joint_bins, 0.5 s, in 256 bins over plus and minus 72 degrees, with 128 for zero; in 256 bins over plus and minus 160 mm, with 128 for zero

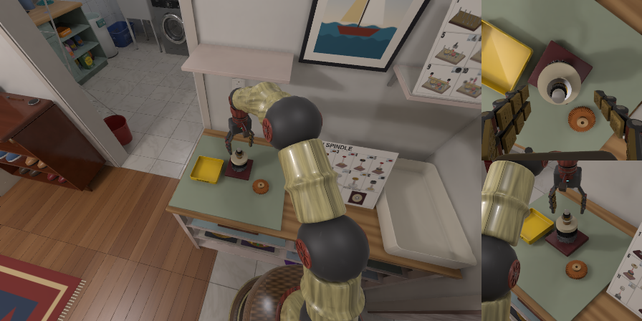R joints -19 33 20 69 0 56 -5, 698 224 1027, 0 0 -100, 40 -92 0, 97. Torso joints 285. Camera 55 198 1768, 60 2 -80, 4 -100 0

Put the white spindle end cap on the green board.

128 127 128 128 128 128 128 187 128
